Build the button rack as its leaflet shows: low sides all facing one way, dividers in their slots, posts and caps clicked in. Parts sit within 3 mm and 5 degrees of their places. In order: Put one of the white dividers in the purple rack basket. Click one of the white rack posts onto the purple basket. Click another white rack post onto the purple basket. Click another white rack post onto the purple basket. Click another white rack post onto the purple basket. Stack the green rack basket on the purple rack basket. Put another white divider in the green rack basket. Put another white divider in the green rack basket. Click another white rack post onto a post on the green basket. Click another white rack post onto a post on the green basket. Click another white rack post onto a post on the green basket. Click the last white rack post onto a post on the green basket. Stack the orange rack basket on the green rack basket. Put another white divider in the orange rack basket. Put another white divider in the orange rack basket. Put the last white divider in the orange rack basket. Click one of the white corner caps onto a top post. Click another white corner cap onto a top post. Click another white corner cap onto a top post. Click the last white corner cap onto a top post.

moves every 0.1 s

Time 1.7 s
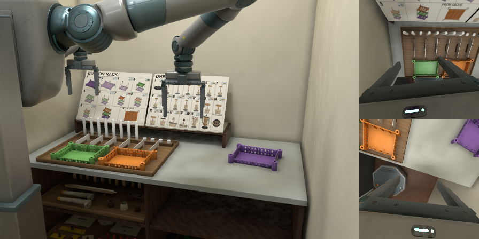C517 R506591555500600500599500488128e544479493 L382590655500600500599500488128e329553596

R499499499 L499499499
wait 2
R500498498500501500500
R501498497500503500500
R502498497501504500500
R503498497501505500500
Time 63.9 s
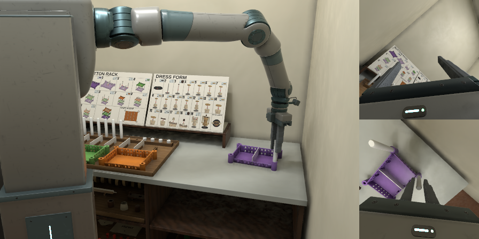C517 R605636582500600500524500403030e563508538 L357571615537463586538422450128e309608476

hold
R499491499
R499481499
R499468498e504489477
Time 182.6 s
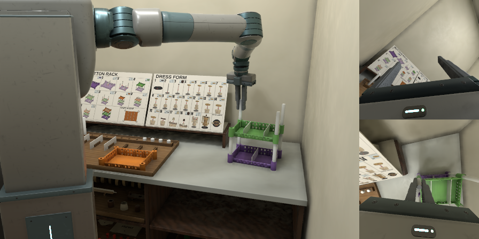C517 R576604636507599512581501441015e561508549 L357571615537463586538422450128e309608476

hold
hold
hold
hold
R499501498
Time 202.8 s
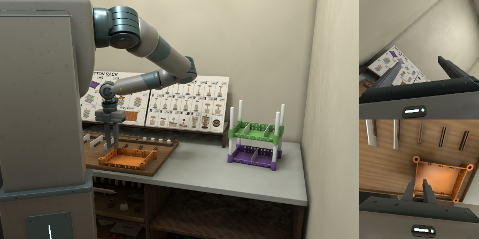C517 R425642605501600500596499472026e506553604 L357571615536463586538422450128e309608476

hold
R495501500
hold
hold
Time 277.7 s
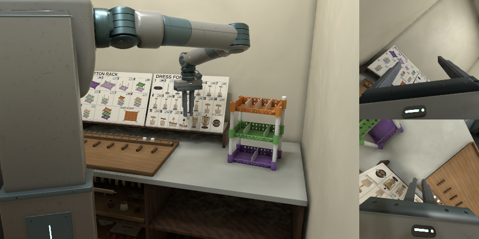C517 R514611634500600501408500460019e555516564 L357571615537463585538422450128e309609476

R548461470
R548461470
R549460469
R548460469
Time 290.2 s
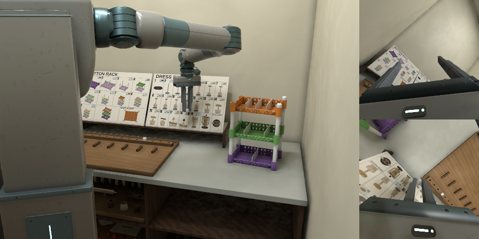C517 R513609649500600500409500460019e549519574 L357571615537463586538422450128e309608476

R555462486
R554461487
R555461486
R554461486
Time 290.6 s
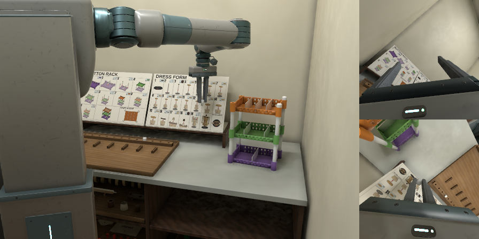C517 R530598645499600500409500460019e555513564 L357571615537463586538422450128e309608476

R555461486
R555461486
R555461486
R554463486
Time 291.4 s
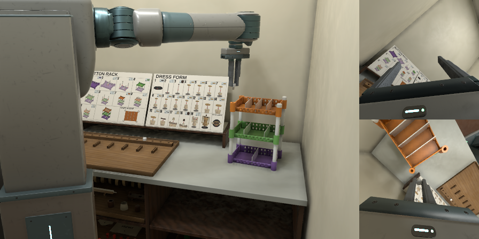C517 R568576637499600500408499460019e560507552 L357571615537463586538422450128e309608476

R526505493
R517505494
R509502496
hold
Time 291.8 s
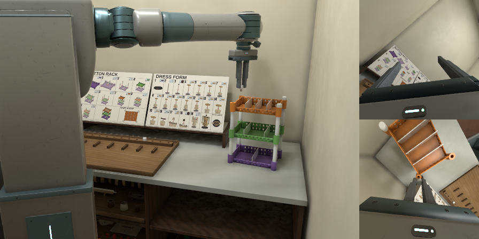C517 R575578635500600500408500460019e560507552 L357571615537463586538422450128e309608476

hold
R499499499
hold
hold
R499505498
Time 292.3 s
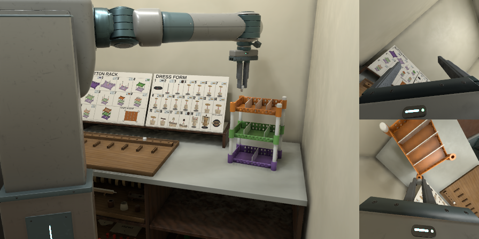C517 R576578635500600500408500460019e560507552 L357571615537463586538422450128e309608476

R499511498
R499515498
R499514499
R499513499
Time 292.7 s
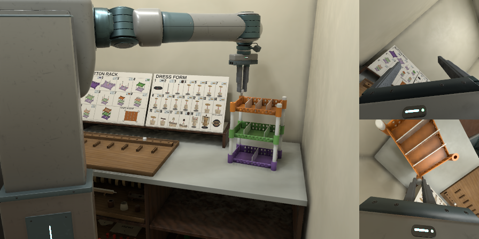C517 R576583635500600500408500460019e560507552 L357571615537463586538422450128e309608476

R499513499
R499513498
R499513498
R499511499
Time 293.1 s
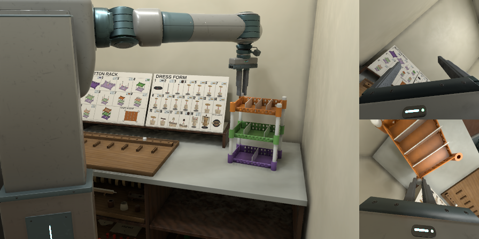C517 R576587635500600500408500460019e560508552 L357571615537463586538422450128e309608476

R499510499
hold
R499508499
R500502499
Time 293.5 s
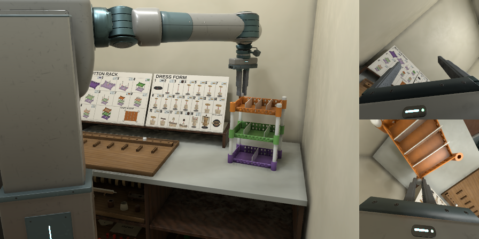C517 R576587635500600501408500460019e560508553 L357571615537463586538422450128e309608476

R500496499
R499493499
R499492498
hold
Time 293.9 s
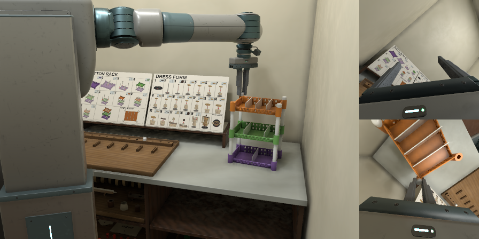C517 R576586636500600500408500460019e560508552 L358571615537463586538422450128e309608476

hold
hold
hold
hold
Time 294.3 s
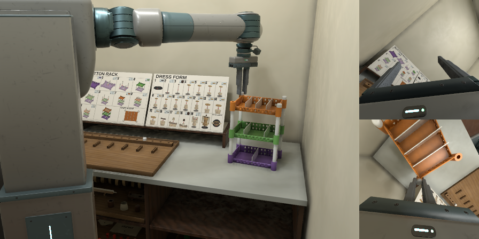C517 R576586635500600500409500460019e560508552 L357571615537463586538422450128e309608476

R499501499
R499504499500500500515
hold
hold
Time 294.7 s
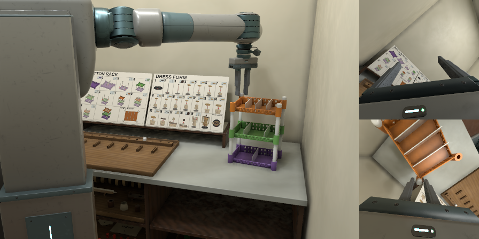C517 R576587635500600500409500460034e560508552 L357571615537463586538422450128e309608476

hold
hold
hold
R499491498
R497483499
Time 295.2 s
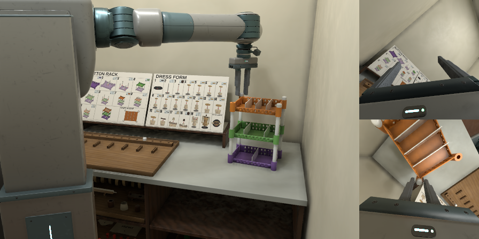C517 R576586635500600500408500460034e560508552 L357571615537463586538422450128e309608476

R488476501
R475477505
R458489508
R445503511
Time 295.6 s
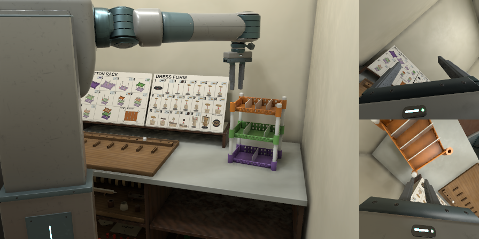C517 R569580637500600500408500460034e560507552 L357571615537463586538422450128e309608476

R438517513
R436526513500500500500
R436530513
R437531513e491510524
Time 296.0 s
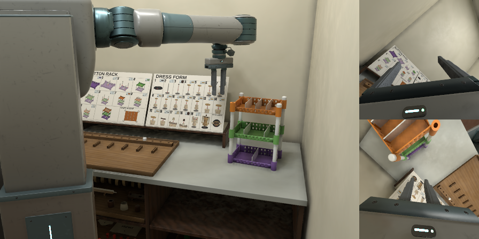C517 R546589642500600500408500460034e558510557 L357571615537463586538422450128e309608476

R438532513e489510528 Le500501501
R437532513
R438532513
R438531513
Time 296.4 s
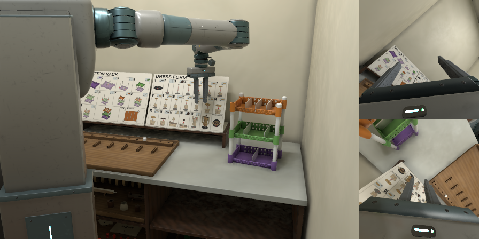C517 R525600646500600500408500460034e554514567 L357571615537463586538422450128e309609476

R438532512
R438532513
R437532512
R437532513
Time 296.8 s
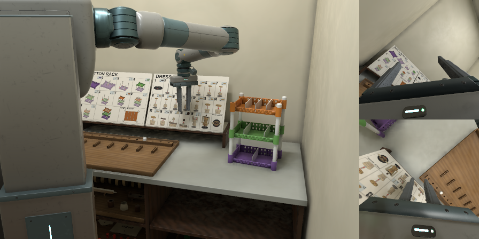C517 R505611651500600500408500460034e547520578 L357571615537463586538422450128e309609476

R437532513
R438532513
R438532513e464522536
R438532513
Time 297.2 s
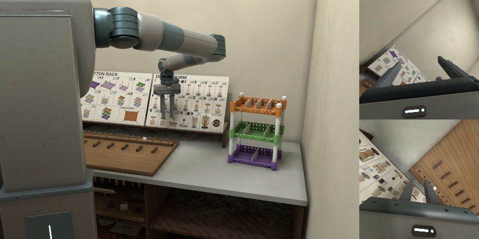C517 R484623655500600499408500460034e536528591 L357571615537463586538422450128e309609476

R438532513
R439532512
R443532512
R450531511
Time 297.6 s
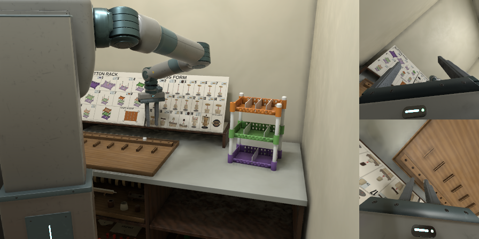C517 R464634660500600499408500460034e521536601 L357571615537463586538422450128e309609476

R462531507
R475529504
R487524502
R494517500
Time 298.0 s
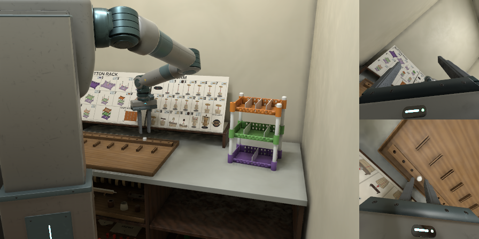C517 R456644661500600499408500460034e512543606 L357571615537463586538422450128e309608476

R498509499
hold
hold
hold
R500505499
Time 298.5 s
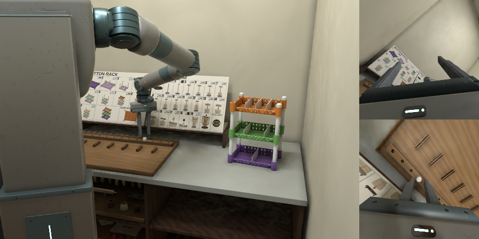C517 R456645661500600500408500460034e511544606 L357571615537463586538422450128e309608476

R500511500
R500516499
R500516499
R500513499
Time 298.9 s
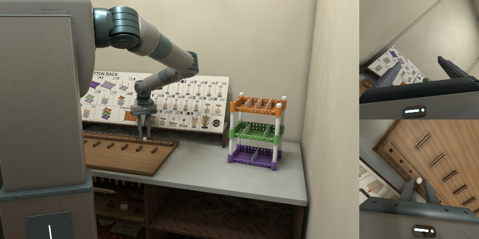C517 R456650661500600500408500460034e509547605 L357571615537463586538422450128e309608476

R499509500
R499505499
hold
hold
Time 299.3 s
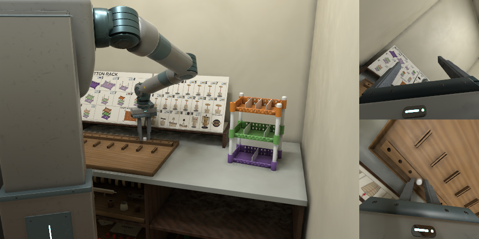C517 R456653662500600500408500460034e508548605 L357571615537463586538422450128e309608476

R500499499500500500466
hold
hold
hold
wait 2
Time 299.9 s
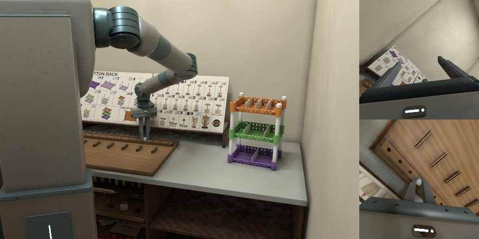C517 R456653662500600500408500460019e508548605 L357571615537463586538422450128e309608476

R500491499
R500481499
R502468498
R506459494e517475500
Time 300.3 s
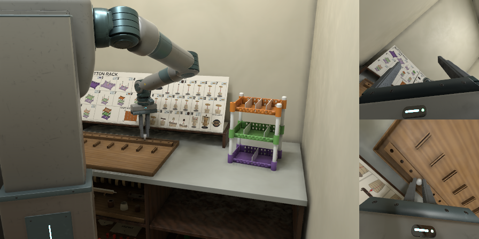C517 R456648662500600500409500460019e510546605 L357571615537463586538422450128e309608476

R520455487e530472491
R535455478
R546458471
R551460468
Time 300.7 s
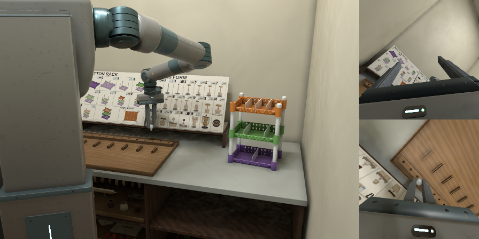C517 R468632655500600501409500460019e523536600 L357571615537463585538422450128e309608476

R552461467
R553462468
R552462468
R552462468
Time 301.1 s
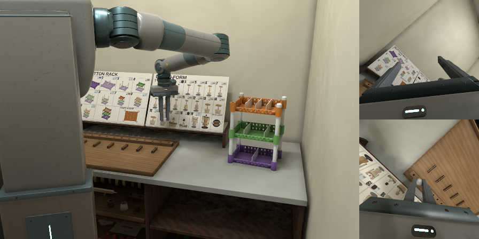C517 R485620645500600500408500460019e539527587 L357571615537463586538422450128e309608476

R552462467
R553462467
R553462467
R552462468
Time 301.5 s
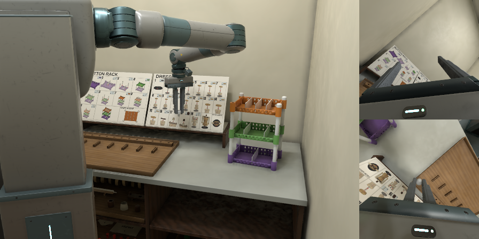C517 R503607634500600500408500460019e551518571 L357571615537463585538422450128e309608476

R552462468
R552461468
R552461468
R552462467
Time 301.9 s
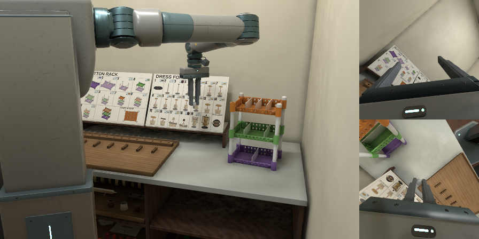C517 R521595624500600500409500460019e560509553 L357571615537463585538422450128e309608476

R552462467
R552462467e510483450
R552462468e507486452
R552463468e505489454
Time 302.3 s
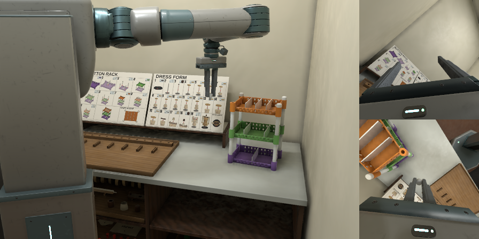C517 R539582614500600500409500460019e564502536 L357571615537463586538422450128e309609476

R550469469e503490458
R547478470e501490464
R541491474e500492471
R534501478e500496477
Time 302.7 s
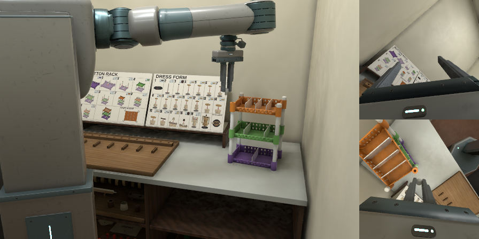C517 R555576605500600500409499460019e565499522 L357571615537463586538422450128e309609477

R524505485
R516506490
hold
R503501496
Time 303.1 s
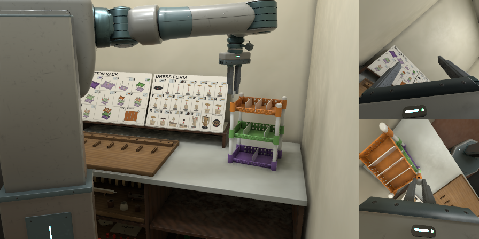C517 R560578602500600500408500460019e565499518 L357571615537463586538422450128e309608476

hold
hold
hold
hold
R499505500
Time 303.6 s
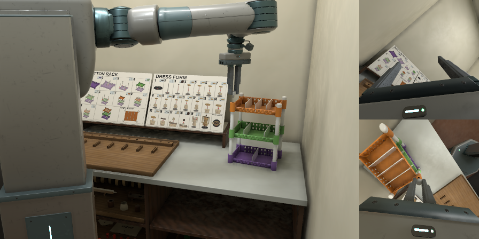C517 R560578602500600500408500460019e565498518 L357571615537463586538422450128e309608476

R499511500500500499500
R499514500
R499513499
R499513499
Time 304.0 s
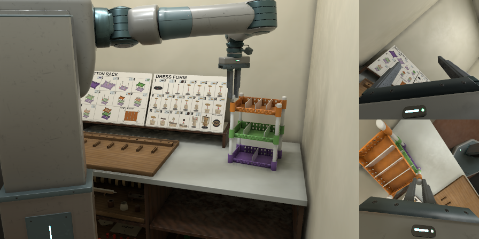C517 R560582602501600500408500460019e565499519 L357571615537463586538422450128e309608476

R499514498
R499514498
R499513499
R499511499
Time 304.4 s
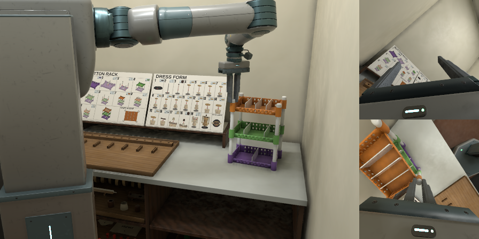C517 R560587602501600500408501460019e565499520 L357571615537463586538422450128e309608476

R499509499
hold
R500508499
R500501499
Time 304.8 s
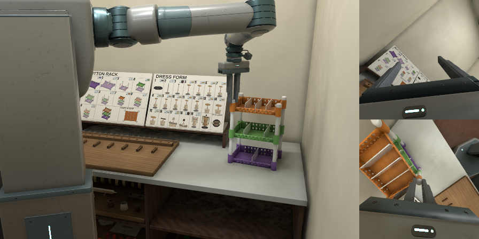C517 R560587602501600500408501460019e565499520 L357571614537463585538422450128e309608477

R500495499
R500493499
R499492498
hold
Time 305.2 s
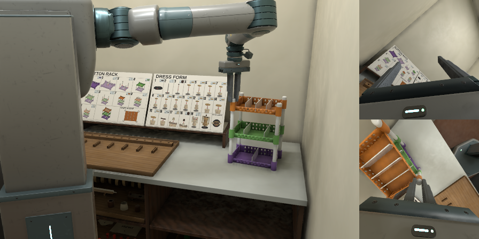C517 R560586602500600499408500460019e565498520 L357571615537463586538422450128e309608477

hold
hold
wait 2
R499501499
R499504499501500499515
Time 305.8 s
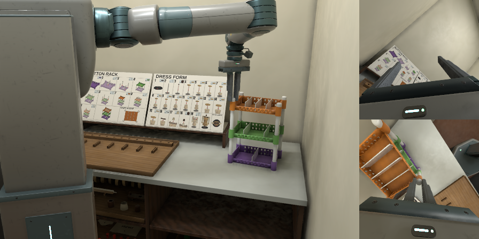C517 R560586602500600500409500460019e565498520 L357571615537463586538422450128e309608476

hold
R500502499
R500500498500500500500
hold
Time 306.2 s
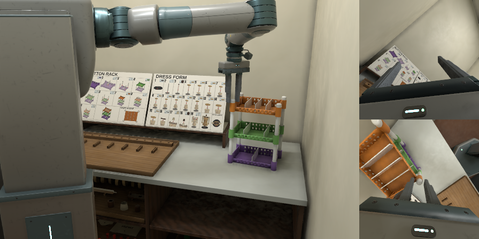C517 R560587602501600500409501460034e565498520 L357571615537463586538422450128e309608476

hold
R499492499
R498484498e500502497
R495474497e500502493
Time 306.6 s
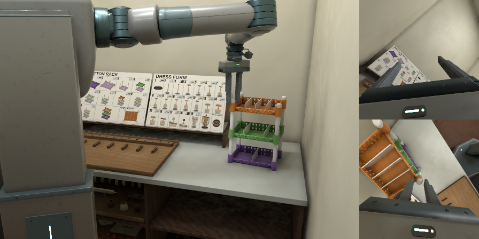C517 R560585602501600500409500460034e565498519 L357571615537463586538422450128e309608476

R490467494
R480463487
R469462480
R461463475
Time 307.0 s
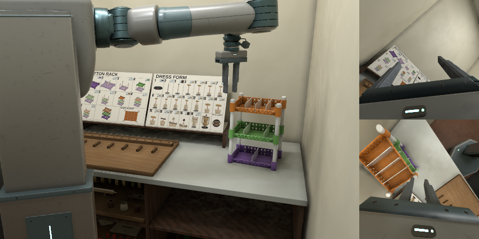C517 R555574599501600500409501460034e564497515 L357571615537463586538422450128e309608476

R458466473500500500540
R458474473499500500540e498496484
R460485475499500501540e499499485
R465496478499500501540e499501490
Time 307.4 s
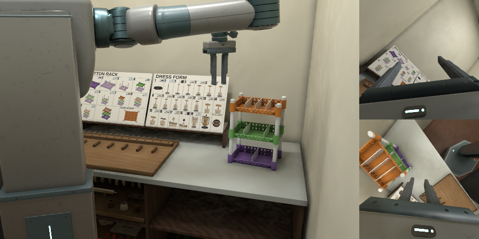C517 R542565590501600500409502460048e564495508 L357571615537463586538422450128e309609477

R470504482500500501540
R478507486500500501540
R485505490500500501540
R492502494
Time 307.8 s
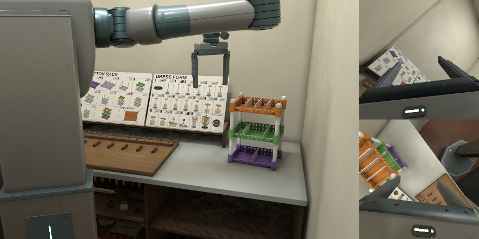C517 R534567585501600500409501460128e563495506 L357571615537463586538422450128e309608477

hold
R498500498
hold
hold
